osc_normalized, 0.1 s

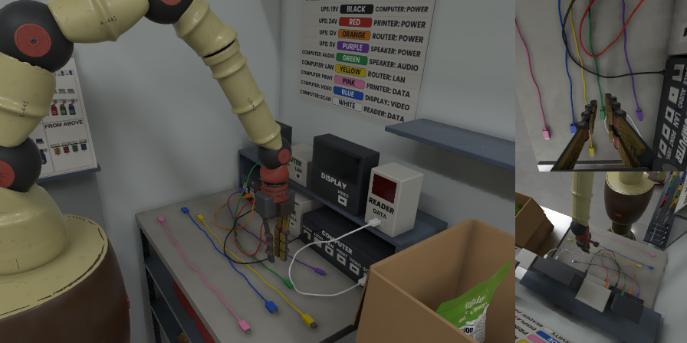R 575 -82 68, -1 -7 -100, 100 1 -1, 17. Base. Camera 85 -756 660, 50 77 -40, 84 -54 0

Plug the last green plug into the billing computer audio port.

[-0.003, 0.000, 0.002, 0.000, 0.000, 0.000, 0.74, 0.000, 0.000, 0.000]
